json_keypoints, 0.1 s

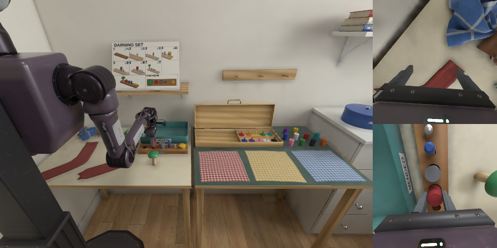R 457 -278 861, 0 0 -100, -100 -1 0, 35. L 495 248 883, 0 0 -100, 67 -74 0, 110. Base. Camera -435 -520 1482, 88 3 -48, 2 -100 -2
{"right": {"points": [456.5, -277.7, 980.6, 484.2, -277.6, 860.7, 429.2, -278.0, 860.6]}, "left": {"points": [494.9, 248.5, 1003.5, 538.7, 200.1, 883.6, 451.1, 296.3, 883.3]}, "base": [0.0, 0.0, 0.000]}

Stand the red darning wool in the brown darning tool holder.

{"right": {"points": [456.1, -278.1, 974.9, 481.4, -278.1, 855.0, 431.3, -278.4, 854.9]}, "base": [0.1, 0.0, 0.000]}
